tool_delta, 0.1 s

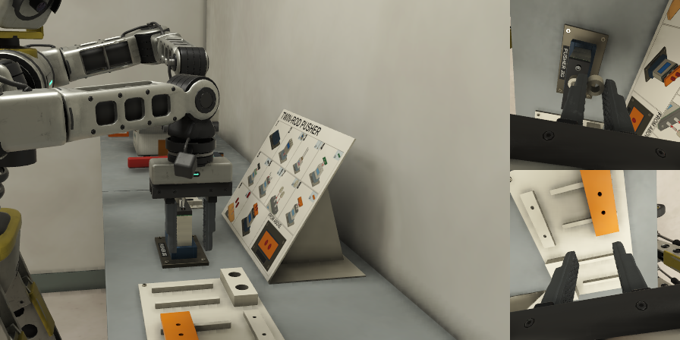R -84 293 808, 0 100 0, -97 0 -25, 40. L -127 264 1188, 0 100 0, 97 0 26, 19. Base. Camera 436, 1 22 98, 100 -3 0

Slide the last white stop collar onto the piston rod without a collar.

R500500500 L457483501500499500497 B500500500
